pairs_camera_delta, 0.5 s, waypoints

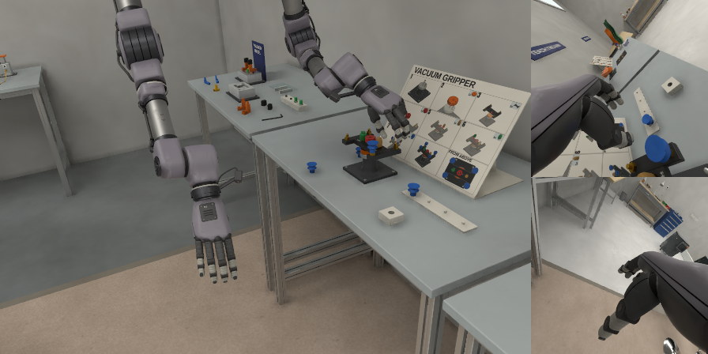R -90 181 973, 8 89 46, 23 43 -87, 96, tips 15 -12 123, 26 105 124, 5 106 125, -16 106 122, -40 102 103. L 343 -113 1190, 42 85 33, -40 -15 90, 55, tips 15 -12 124, 24 -82 125, 5 -82 125, -11 -40 66, -27 -38 59. Base. Camera 640, -8 -89 -46

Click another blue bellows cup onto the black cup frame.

R: position x=+0 y=+0 z=+0 thumb thumb_x=+0 thumb_y=+0 thumb_z=+0 | L: position x=+58 y=+103 z=-3 rotation rx=+0.6 ry=-9.7 rz=+5.9 grip=+1 thumb thumb_x=+0 thumb_y=+0 thumb_z=+0 index index_x=+0 index_y=+0 index_z=+0 middle middle_x=+0 middle_y=+0 middle_z=+0 ring ring_x=+0 ring_y=+0 ring_z=-1 little little_x=+0 little_y=+0 little_z=+0 | base forward=+0 left=+0 turn_left=+0.0
